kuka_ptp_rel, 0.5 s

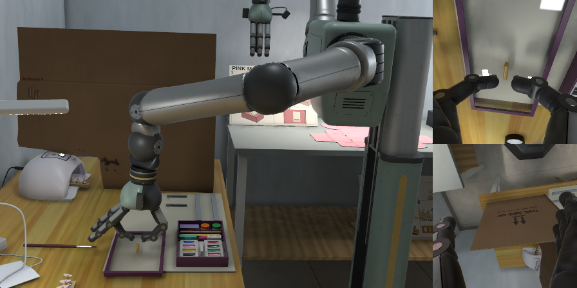R joints 9 135 43 139 -72 65 76, 279 -250 433, 0 0 -100, 0 100 0, 126, tips 0 -75 145, 23 74 147, 0 74 147, -23 74 147. L joints 84 54 -99 84 -72 -5 125, 572 382 40, 9 1 -100, -99 -8 -9, 14, tips 0 17 129, 23 -102 129, 0 -15 131, -23 -100 131. Torso joints 684. Base. Camera 385 1426 565, 1 -96 -27, -100 -2 3

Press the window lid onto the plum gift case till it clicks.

L: PTP_REL {A1 -1.74, A2 -0.27, A3 -0.06, A4 -1.19, A5 2.27, A6 -0.40, A7 -0.89}
L: GRIP(14.2)
